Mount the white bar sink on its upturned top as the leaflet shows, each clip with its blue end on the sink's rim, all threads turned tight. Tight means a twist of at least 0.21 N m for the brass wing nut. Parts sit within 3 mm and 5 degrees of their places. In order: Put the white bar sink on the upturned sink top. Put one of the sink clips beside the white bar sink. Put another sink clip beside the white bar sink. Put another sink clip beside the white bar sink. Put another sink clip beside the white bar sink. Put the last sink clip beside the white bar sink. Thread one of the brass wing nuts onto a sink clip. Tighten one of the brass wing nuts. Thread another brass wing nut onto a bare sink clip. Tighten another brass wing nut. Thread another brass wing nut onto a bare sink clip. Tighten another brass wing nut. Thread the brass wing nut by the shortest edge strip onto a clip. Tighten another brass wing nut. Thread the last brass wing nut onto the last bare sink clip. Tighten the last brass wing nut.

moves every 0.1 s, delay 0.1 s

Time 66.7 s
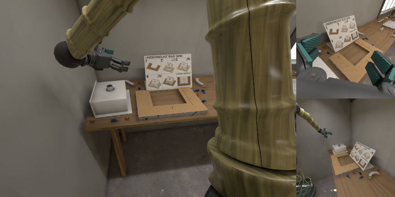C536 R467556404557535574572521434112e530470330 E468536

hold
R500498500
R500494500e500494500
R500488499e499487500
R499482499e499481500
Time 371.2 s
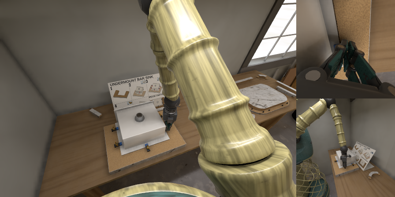C541 R534675379500600500600500492004e507503350 E481541

R500500500501501500511
hold
hold
R500500500
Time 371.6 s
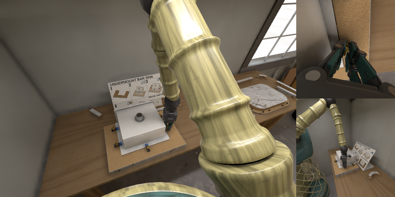C541 R533675379500600500600500491016e508503350 E481541

hold
hold
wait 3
R500500499
hold
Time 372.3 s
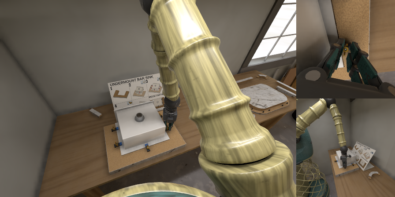C541 R534675379500600500600500491017e508503350 E481541

hold
hold
R500492500
R500483501501499500500
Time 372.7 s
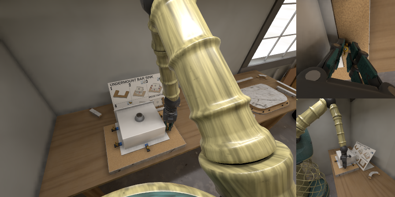C541 R534675378500600500600500491017e509503350 E481541

R499473505507497500500
R498466509513496499500
R500467510514496499500
R501472509512496500500e588472492
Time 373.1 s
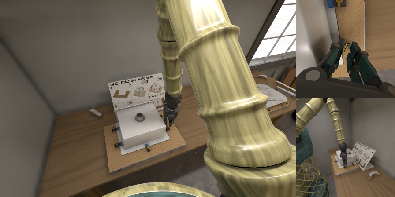C541 R534664381501599510600500494017e519491344 E481541

R499475509511496500500e580482491
R497474509511496500540e565486488
R497464511515495500540e567486482
R497452514520493501540e578487475
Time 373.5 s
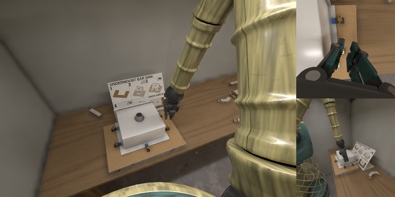C541 R533652385500596528600500500018e551481338 E481541

R498452514521493502540e574492474
R499459513518494502523e560498478
R497469511514496502500e543501484
R496478508510497501500e529501490
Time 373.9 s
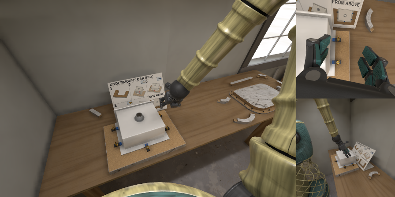C541 R532632391495584554599500510080e580477328 E481541

R498488504505498500500e516501495
Re506501499
hold
hold
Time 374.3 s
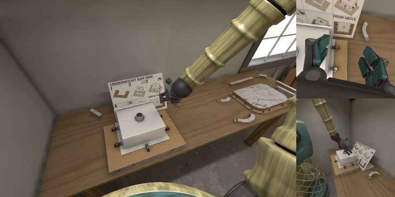C541 R532626393492579561599500513080e588477325 E481541

hold
hold
hold
hold
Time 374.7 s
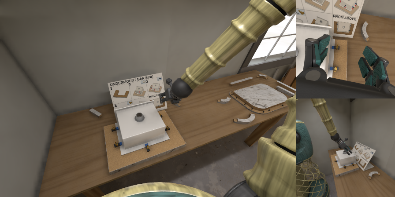C541 R532626393492579561599500513080e589478325 E481541

hold
hold
hold
hold
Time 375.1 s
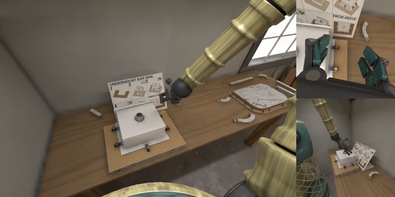C541 R532626393492579561599500513080e589478325 E481541

hold
hold
hold
hold
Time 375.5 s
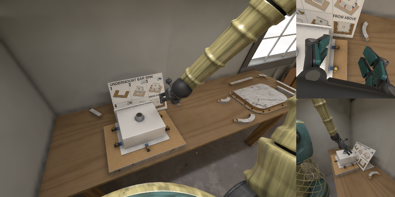C541 R532626393492579561599500513080e589478325 E481541

done
